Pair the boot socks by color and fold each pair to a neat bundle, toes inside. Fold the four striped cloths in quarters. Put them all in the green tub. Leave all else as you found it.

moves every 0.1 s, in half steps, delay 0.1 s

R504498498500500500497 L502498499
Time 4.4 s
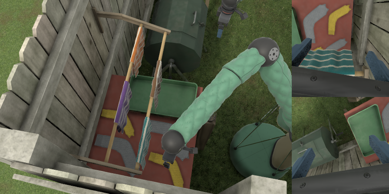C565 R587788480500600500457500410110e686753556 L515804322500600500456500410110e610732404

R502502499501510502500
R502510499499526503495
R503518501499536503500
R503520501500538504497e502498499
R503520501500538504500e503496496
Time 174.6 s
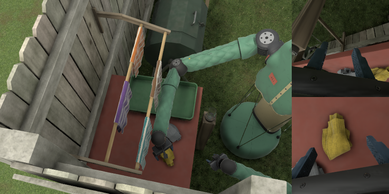C565 R505931350514597478416500446100e535885483 L578942345472587540418500443049e705944293

hold
R512514501504500505504
R520534500510500506508
R522544501512500507500
R514544502512500507503
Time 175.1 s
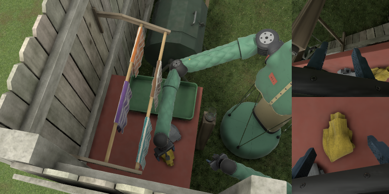C565 R507936350511598483416500446108e536886482 L578942345472587540418500443049e705944293

R511546504511500508500
R509548505510500506500
R509544505510500506500
R506538504510500506497
R504528503
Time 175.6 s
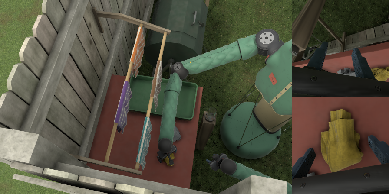C565 R509948350505599491416500446107e537888478 L578942345472587540418500443049e705944293

R502516504
R500506504
R502500504500500500500
R502500504500500500497
hold
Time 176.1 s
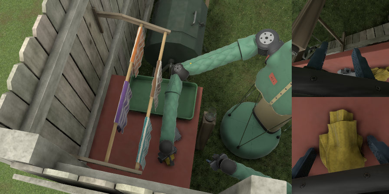C565 R510952350504600494416500446102e538889477 L578942345472587540418500443049e705944293

R501500502500500500497
hold
R501500502500500500497
hold
R502500504500500500497
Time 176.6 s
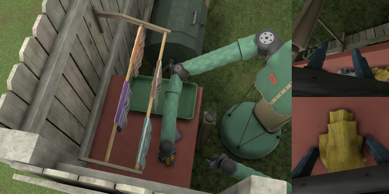C565 R510952350503600494416500446096e538889477 L578942345472587540418500443049e705944293

hold
R502500504500500500497
hold
R501500502498500501497
hold
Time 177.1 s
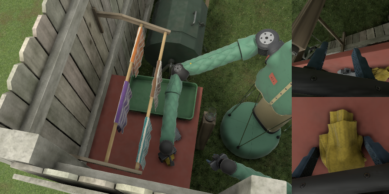C565 R510952350503600495416500446089e538889477 L578942345472587540418500443049e705944293

R499500503500500500497
hold
R501500502498500501497
hold
R501500502500500500497
